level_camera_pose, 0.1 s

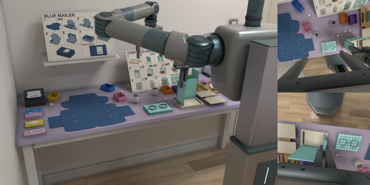R 274 616 1557, -2 100 7, -95 0 -32, 9. L 69 425 1527, 0 100 0, 95 0 33, 128. Base. Camera 762, 1 39 92, 100 -1 0
R569654639498600507405500468009 L517606632500600500595500533128 B500500500

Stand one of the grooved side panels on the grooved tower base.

R568655639498600507405500468000
